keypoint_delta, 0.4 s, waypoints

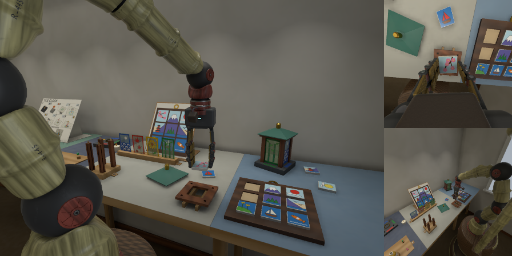R 27 265 616, 1 100 1, 96 0 -27, 51. Base. Camera 1210, 0 24 97, 100 2 0

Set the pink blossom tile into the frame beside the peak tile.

R558512507510500470495498531
